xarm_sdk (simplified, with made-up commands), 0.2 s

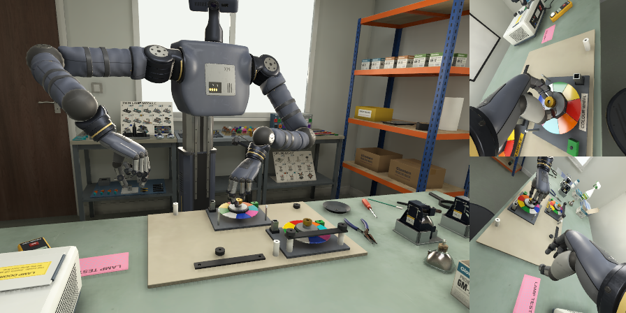R 401 -375 188, 0 0 -100, 34 94 0, 14, tips 15 27 124, 15 68 125, 6 44 74, -10 40 66, -21 39 60. L 369 -43 76, -1 0 -100, -42 91 0, 27, tips 15 -26 124, 24 -67 125, 6 -69 126, -10 -40 66, -21 -39 60. Base. Camera 1148 -489 444, -85 47 -24, 47 88 3
right.set_servo_cartesian([400.9, -375.0, 187.8, 179.9, 0.0, 160.3])
right.set_gripper_position(126)
right.move_thumb(15.0, 26.5, 124.5)
right.move_index(15.3, 67.6, 125.3)
right.move_middle(6.2, 43.9, 74.2)
right.move_ring(-9.9, 40.0, 65.8)
right.move_little(-21.3, 38.6, 59.9)
left.set_servo_cartesian([369.3, -43.0, 76.1, 179.9, -0.5, -155.4])
left.set_gripper_position(239)
left.move_thumb(15.1, -25.9, 124.4)
left.move_index(24.1, -67.5, 125.4)
left.move_middle(6.4, -68.5, 125.8)
left.move_ring(-10.3, -40.0, 66.0)
left.move_little(-21.2, -39.3, 59.8)
base.move(0.0, 0.0, 0.0)

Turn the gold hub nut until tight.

right.set_servo_cartesian([400.9, -375.7, 187.9, 179.9, 0.0, 160.3])
right.set_gripper_position(122)
right.move_thumb(15.1, 27.2, 124.6)
right.move_index(14.9, 67.7, 125.4)
right.move_middle(6.0, 43.2, 73.7)
right.move_ring(-9.9, 40.1, 65.9)
right.move_little(-21.1, 38.6, 60.0)
left.set_servo_cartesian([369.4, -44.6, 76.5, 180.0, 0.0, -128.0])
left.set_gripper_position(149)
left.move_thumb(15.1, -30.4, 124.4)
left.move_index(24.1, -63.0, 125.4)
left.move_middle(6.4, -62.2, 125.8)
left.move_ring(-10.4, -40.0, 66.2)
left.move_little(-20.8, -39.3, 59.8)
